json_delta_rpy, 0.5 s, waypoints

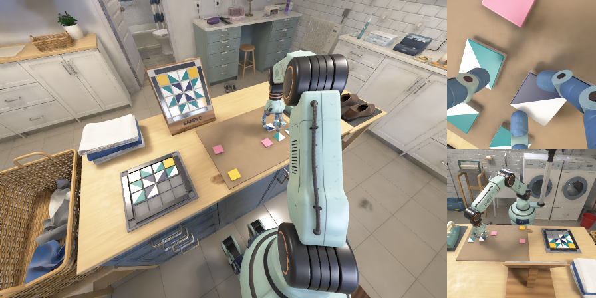R 423 -328 48, -26 1 -97, 96 -5 -26, 48, tips 0 -41 147, 25 10 149, -25 12 149. Base. Camera 41 174 601, 53 -29 -79, -48 -88 0

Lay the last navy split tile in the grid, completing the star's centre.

{"arm": {"position": {"x": -15.1, "y": 178.6, "z": 21.5}, "rotation": {"roll": 0.0, "pitch": 0.0, "yaw": 0.5}, "grip": 0.23, "thumb": {"thumb_x": 0.0, "thumb_y": 0.1, "thumb_z": 0.0}, "index": {"index_x": -14.1, "index_y": -2.0, "index_z": -4.2}, "middle": {"middle_x": 13.8, "middle_y": -2.3, "middle_z": -4.1}}}
